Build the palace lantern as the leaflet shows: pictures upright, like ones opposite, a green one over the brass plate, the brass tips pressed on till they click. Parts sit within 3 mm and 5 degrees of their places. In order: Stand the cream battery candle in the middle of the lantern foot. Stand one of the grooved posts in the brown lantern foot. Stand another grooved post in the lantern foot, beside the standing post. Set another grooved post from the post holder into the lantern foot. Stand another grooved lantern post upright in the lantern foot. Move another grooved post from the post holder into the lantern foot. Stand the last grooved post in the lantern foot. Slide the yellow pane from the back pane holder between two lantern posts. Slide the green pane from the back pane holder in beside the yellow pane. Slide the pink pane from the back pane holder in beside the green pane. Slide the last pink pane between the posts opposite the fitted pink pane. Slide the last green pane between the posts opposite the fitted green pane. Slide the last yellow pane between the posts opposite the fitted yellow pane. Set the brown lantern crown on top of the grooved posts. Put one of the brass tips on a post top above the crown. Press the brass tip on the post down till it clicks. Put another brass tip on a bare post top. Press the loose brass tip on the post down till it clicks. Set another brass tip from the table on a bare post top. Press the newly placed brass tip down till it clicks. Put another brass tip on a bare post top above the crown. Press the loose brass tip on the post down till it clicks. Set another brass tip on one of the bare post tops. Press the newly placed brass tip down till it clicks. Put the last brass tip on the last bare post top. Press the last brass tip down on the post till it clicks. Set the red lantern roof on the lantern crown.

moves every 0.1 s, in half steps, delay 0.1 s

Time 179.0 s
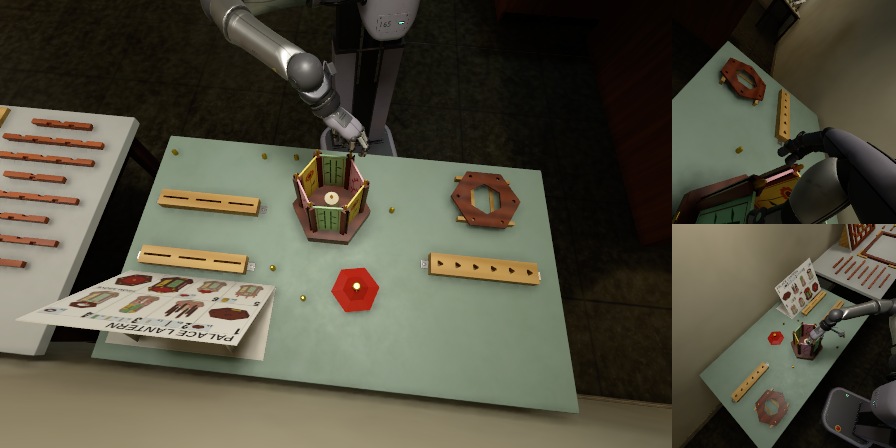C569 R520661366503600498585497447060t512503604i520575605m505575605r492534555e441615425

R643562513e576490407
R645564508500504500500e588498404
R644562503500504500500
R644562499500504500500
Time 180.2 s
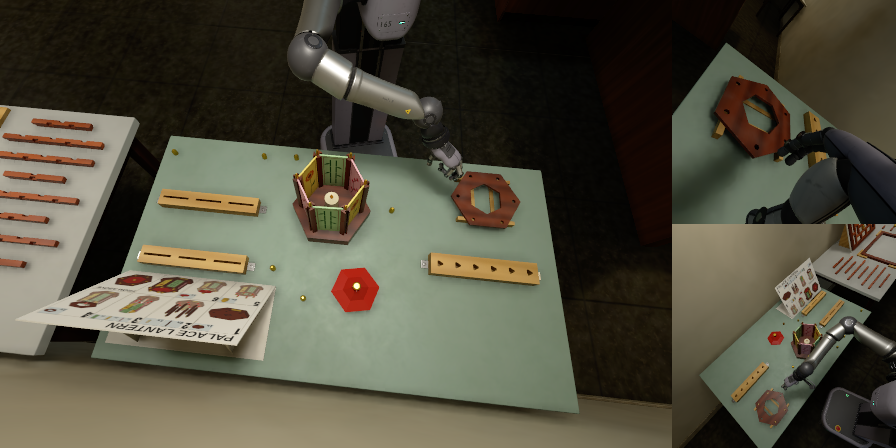C569 R584689365500600500582500443060t512503604i520575605m505575605r492534555e497623392

R625560496
R595556496e605550516
R557550497500502500500e565544516
R527536497
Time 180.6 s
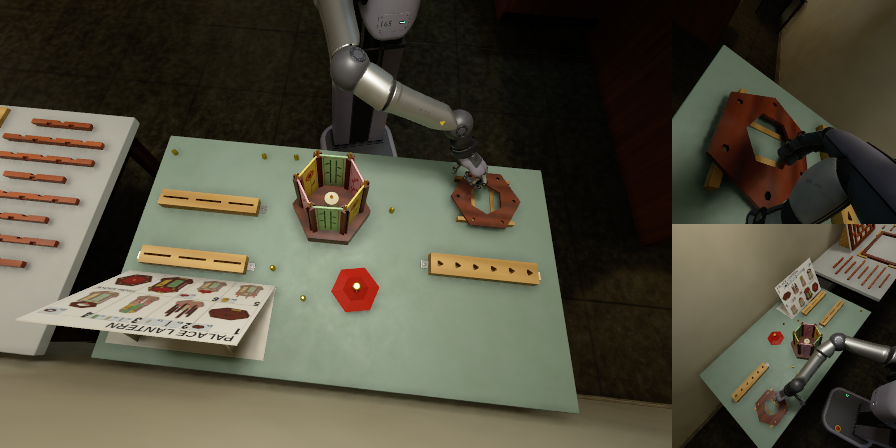C569 R603700365500600500581500442060t512503604i520575605m505575605r492534555e515630394

hold
hold
hold
hold
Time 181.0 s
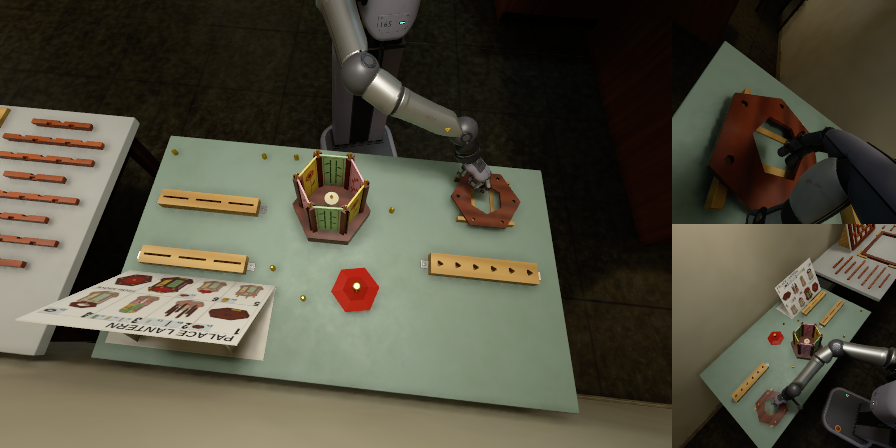C569 R605702364500600500581500442060t512503604i520575605m505575605r492534555e517632395

hold
R498498501
R498506501t500506500i500494500m500495500
R498522504
R498538504t500506500i500494500m500495500
R499546506t500505500i500494500m500495500
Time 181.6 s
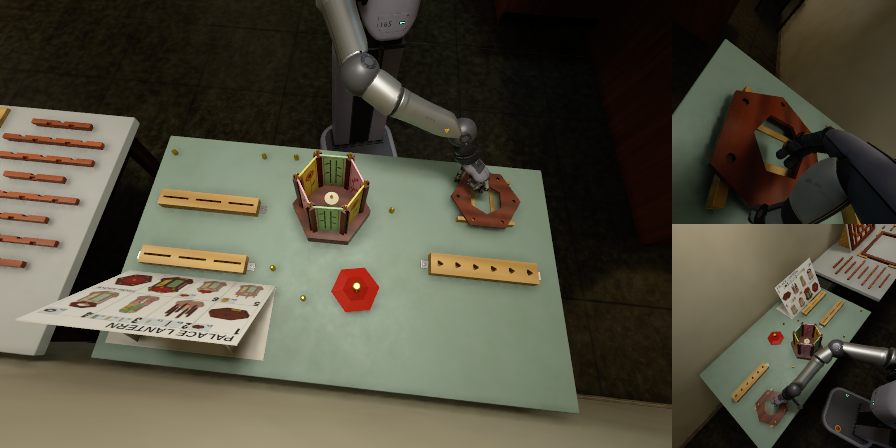C569 R604705365500600500581500442049t512509604i520569605m505570605r492534555e517634395

R499540503t500505500i500495500m500495500
R499524503t500504500i500495500m500495500
R499514503t500504500i500500501m500500501
Rt501505500i500498500m500498500
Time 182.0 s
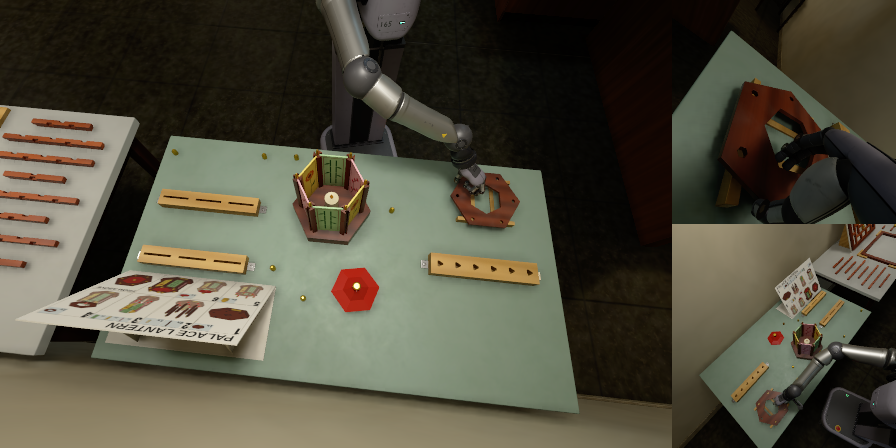C569 R604710365500600500581500442042t512512604i520567606m506568605r492534555e518636396

Rt502519497i499490499m499491498r500500498
Rt503531491i498483496m499484495
Rt503534489i498482496m499483495r500500497
Rt503535488i499481495m499482494
Rr500500498
Rr500500498
R501490502r500500498
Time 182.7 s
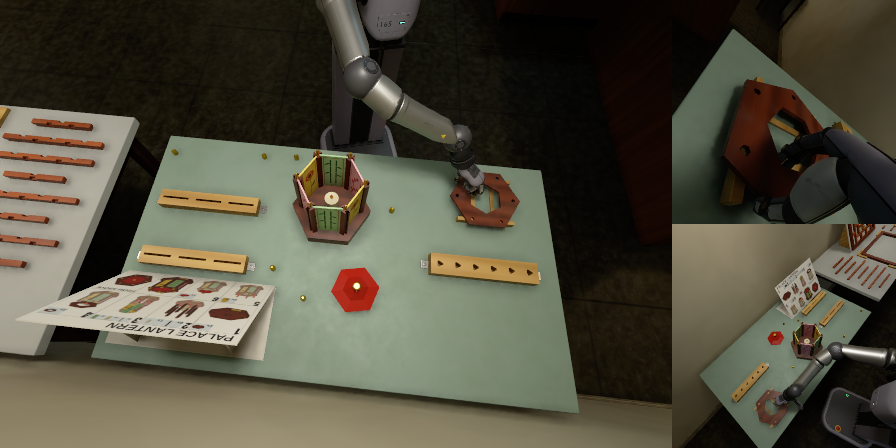C569 R604710365500600500581500442038t512514604i519564605m506566605r492534551e518636396

R501476502
R498452501r500500498
R497424502e478462488
R491398501e465444486
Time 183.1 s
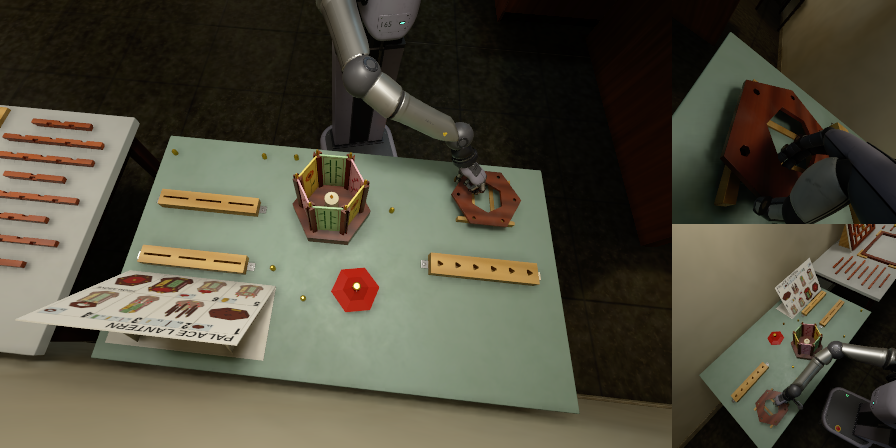C569 R604703365500600500581501441038t512515604i519564605m506566605r492534549e517633395

R481376500r500501499e457434485
R466364498
R447362498
R428368498r500501499e411426495
